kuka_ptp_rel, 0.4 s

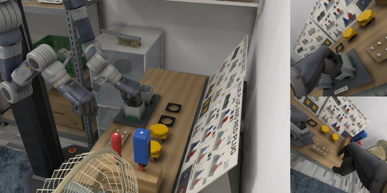R joints 12 -5 6 132 11 -91 -14, 369 -255 174, 0 0 -100, 100 -1 0, 26, tips 15 18 124, 15 75 125, 6 43 74, -10 41 66, -21 39 60. L joints -16 18 -39 86 -30 -81 53, 461 -27 73, 13 16 -98, -99 0 -13, 3, tips 15 -35 124, 16 -59 125, 6 -45 63, -10 -42 56, -22 -42 51. Torso joints 658. Base. Camera 806 -897 743, -27 79 -55, 95 31 -1

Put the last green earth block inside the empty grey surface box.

R: GRIP(26.2)
L: PTP_REL {A1 0.39, A2 -1.00, A3 -0.18, A4 -0.03, A5 -0.65, A6 1.65, A7 0.33}
L: GRIP(0.2)
